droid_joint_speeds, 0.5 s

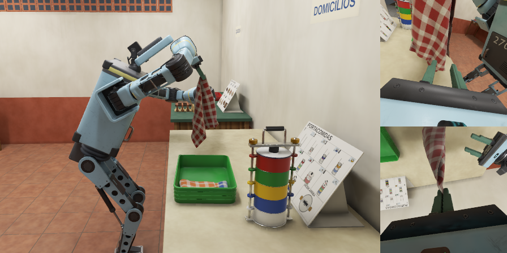R joints 143 24 -75 104 89 -102 -103, 485 -69 425, 53 2 -85, -4 100 0, 2. L joints 94 37 -67 84 142 -74 -77, 494 62 221, -38 -88 -29, -92 39 -1, 34. Torso joints 413. Base. Camera 269 -1713 580, 8 96 -25, 100 -9 0

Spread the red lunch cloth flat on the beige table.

[0.18, -0.15, -0.22, -0.14, 0.08, -0.11, 0.49, 1.00, -0.04, 0.10, -0.01, 0.17, 0.01, 0.16, 0.05, 0.69, -0.004, 0.000, 0.000, 0.000]
